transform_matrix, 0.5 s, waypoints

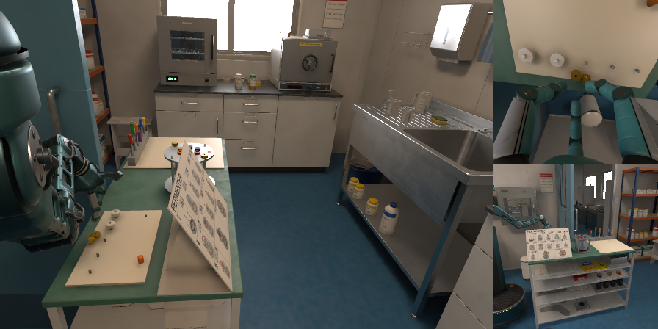R 334 503 99, 0 -1 -100, -89 -46 1, 34, tips 0 -25 152, 22 13 152, -22 13 153. Base. Camera 61 -353 655, 68 60 -43, 68 -73 5
matrix: 0.463 -0.887 -0.004 0.334 -0.887 -0.463 -0.008 0.503 0.005 0.007 -1.000 0.099; gripper: 0.034; thumb: 0.000 -0.025 0.152; index: 0.022 0.013 0.152; middle: -0.022 0.013 0.153
base: 0.000 0.000 0.000

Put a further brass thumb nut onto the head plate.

matrix: 0.532 -0.847 0.000 0.336 -0.847 -0.532 -0.001 0.501 0.001 0.001 -1.000 0.025; index: 0.022 0.013 0.153
